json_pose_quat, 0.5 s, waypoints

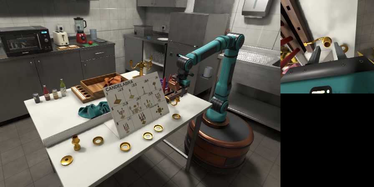R 267 558 123, 5 -1 -100, -97 23 -5, 46. Base. Camera -102 1548 663, 51 -72 -47, -81 -59 2
{"arm": {"position": [0.267, 0.558, 0.123], "rotation": [0.016, -0.621, 0.783, -0.017], "gripper": 0.046}, "base": [0.000, 0.000, 0.000]}

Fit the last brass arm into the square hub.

{"arm": {"position": [0.269, 0.558, 0.083], "rotation": [0.014, -0.621, 0.783, -0.023]}}
